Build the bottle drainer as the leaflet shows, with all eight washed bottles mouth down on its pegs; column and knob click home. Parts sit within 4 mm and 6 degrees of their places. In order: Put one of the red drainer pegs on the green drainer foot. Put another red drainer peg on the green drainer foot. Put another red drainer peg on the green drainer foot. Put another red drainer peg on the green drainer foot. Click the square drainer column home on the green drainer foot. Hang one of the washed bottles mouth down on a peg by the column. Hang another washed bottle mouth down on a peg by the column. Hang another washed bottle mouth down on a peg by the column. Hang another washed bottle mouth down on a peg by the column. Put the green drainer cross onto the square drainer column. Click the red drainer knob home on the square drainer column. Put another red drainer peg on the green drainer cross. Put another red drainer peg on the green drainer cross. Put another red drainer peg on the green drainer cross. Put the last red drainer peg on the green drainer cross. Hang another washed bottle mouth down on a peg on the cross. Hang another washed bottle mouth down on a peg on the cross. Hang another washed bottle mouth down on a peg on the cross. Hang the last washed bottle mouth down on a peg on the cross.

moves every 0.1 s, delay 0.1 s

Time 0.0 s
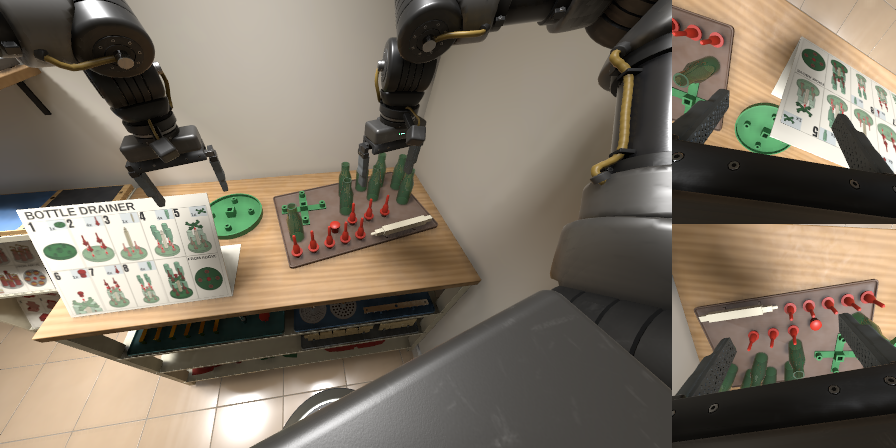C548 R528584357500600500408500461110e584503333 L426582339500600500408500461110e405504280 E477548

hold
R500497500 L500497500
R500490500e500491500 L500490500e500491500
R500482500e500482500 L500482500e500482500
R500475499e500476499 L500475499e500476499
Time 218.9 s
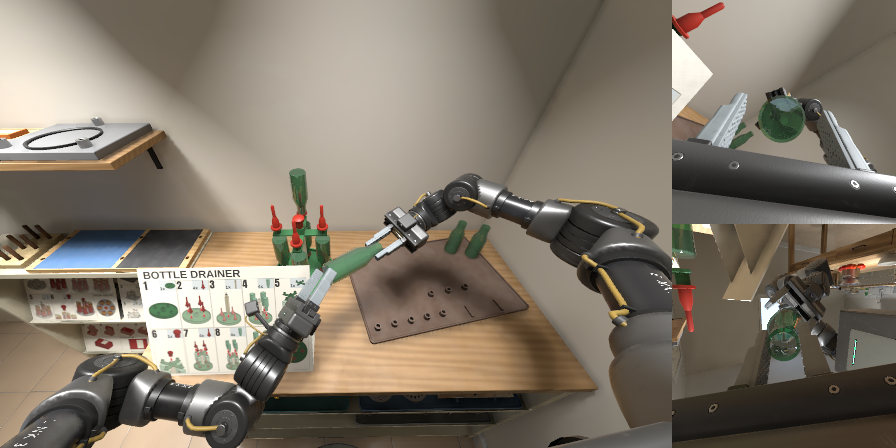C540 R521608345417526451554521419029e613573321 L496605330552466579538426444076e400626279 E491540

L514500509e516500509
L508500505e510498507
L504500502
hold
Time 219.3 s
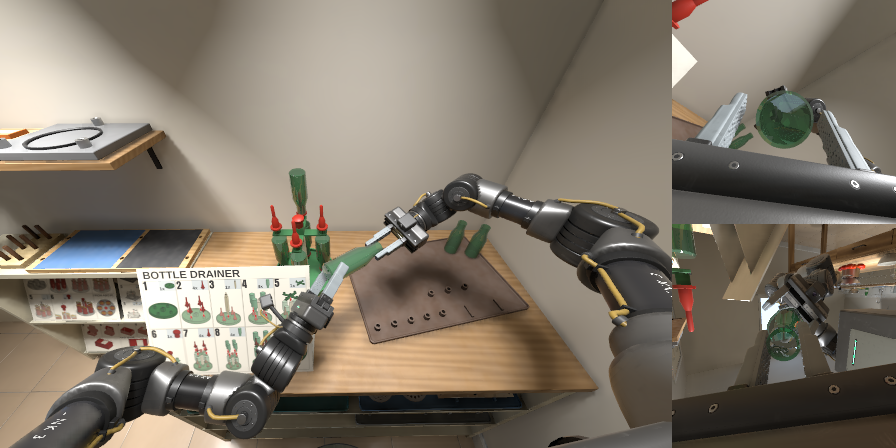C540 R521608345417526451554521419029e613573321 L500605333551466579538426444076e405626282 E491540

hold
L500499499500500500460
L500499500500500500460
L500500500500500499460
L500500500501500500460
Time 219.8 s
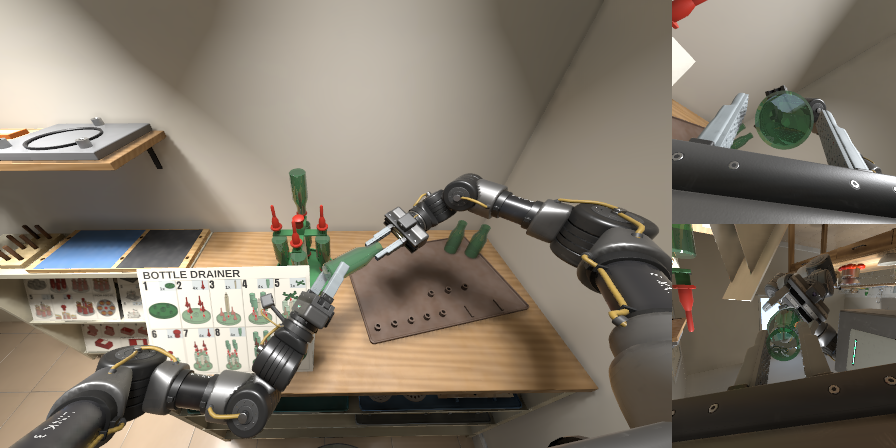C540 R521608345417526451554521419029e613573321 L500605333551466579538426444059e405626282 E491540

L500500499500500500460
L500500499500500500490
R500499500500500500527 L500500499500500500490
R500499500 L500499500500500500490
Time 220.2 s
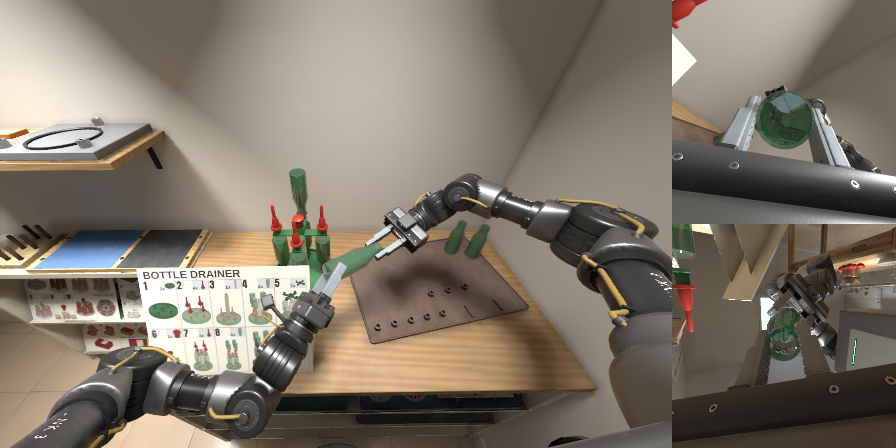C540 R521608345417526451555521419032e613573321 L500605333551466579538426444049e405626282 E491540

hold
hold
R501500500 L499499499
R504500502 L497499498
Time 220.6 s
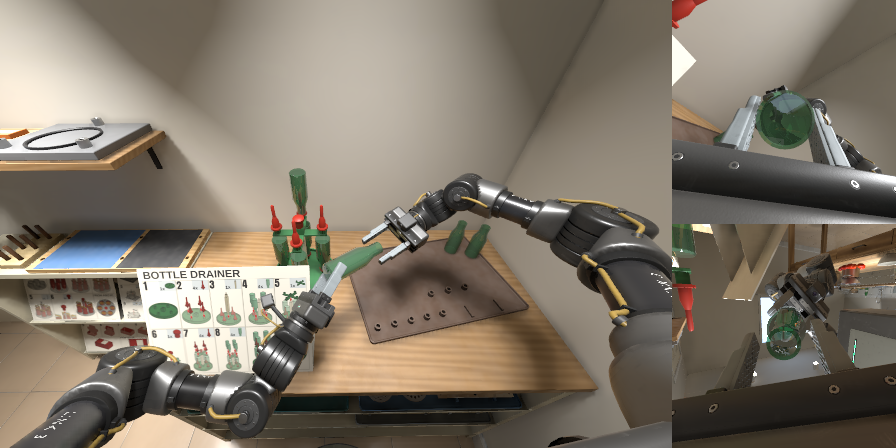C540 R521607345417525451554522419056e613573321 L500605333551466579538426444049e405626282 E491540

R509500506 L494497499
R517499511501500498500 L491490504
R524498516503500497500 L489482512
R530497520506499494500 L491472522500500501500
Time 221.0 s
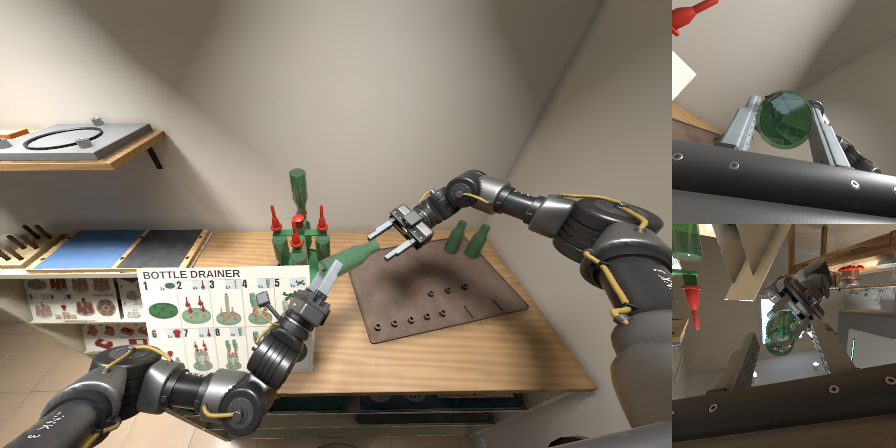C540 R527607349417528452555522419056e613568322 L497601335551466579538426444049e401623283 E491540

R533497522508498490500 L494465531499500503500e488464528
R534496523511498487500 L495460536497500505500e487452533
R535498524513498485500 L497458538495501508500
R535500523515498485500 L498459536493501511500
